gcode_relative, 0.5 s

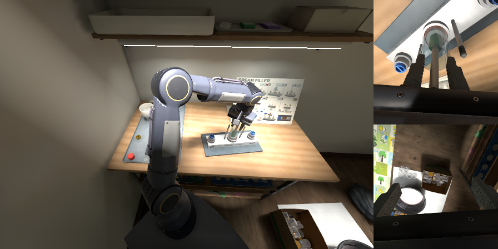R 326 -345 242, 0 0 -100, 47 88 0, 110. L 531 159 159, 19 1 -98, -7 100 0, 33. Base. Head 43 47. Camera 30 54 647, 50 46 -73, 68 -73 0

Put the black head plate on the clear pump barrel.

T2 G91 G1 X-0.2 Y-0.5 Z29.2 A0.0 B0.0 C0.0 S33.1
